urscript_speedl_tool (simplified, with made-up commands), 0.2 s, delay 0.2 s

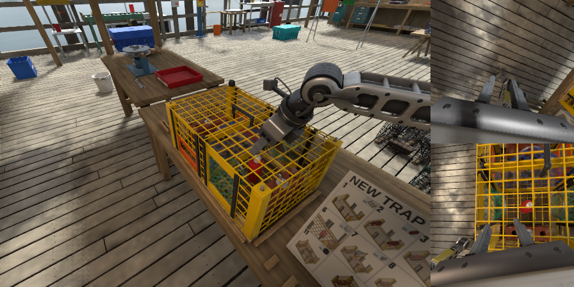R 122 323 378, -32 91 27, 68 2 73, 48. L -446 276 67, 0 100 0, 73 0 68, 32. Base. Head -13 40. Camera 1346, 0 64 77, 100 0 0

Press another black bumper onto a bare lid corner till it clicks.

right: speedl(in_tool([-0.154, 0.245, -0.054, -0.29, -0.08, 0.66]), a=5)
right: rq_move(143)
left: speedl(in_tool([0.000, 0.000, 0.000, 0.00, 0.00, 0.00]), a=5)
left: rq_move(180)
set_base([0.000, 0.000, 0.00])
set_head([0.00, 0.00])
